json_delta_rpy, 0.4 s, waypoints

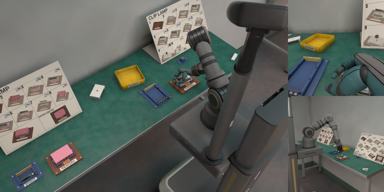R 403 -82 53, -1 76 -65, 98 -11 -14, 6, tips 12 26 104, 13 52 105, 6 36 62. Base. Camera -339 738 1252, 50 -40 -77, -63 -77 -1

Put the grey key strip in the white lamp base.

{"arm": {"position": {"x": -19.0, "y": 93.3, "z": -4.6}, "rotation": {"roll": -0.4, "pitch": 3.8, "yaw": 4.7}, "grip": 0.07, "thumb": {"thumb_x": 0.0, "thumb_y": -0.4, "thumb_z": -0.1}, "index": {"index_x": -0.2, "index_y": 0.4, "index_z": 0.3}, "middle": {"middle_x": -0.1, "middle_y": 0.1, "middle_z": -0.7}}, "base": {"forward": 0.1, "left": 0.0, "turn_left": 0.0}}
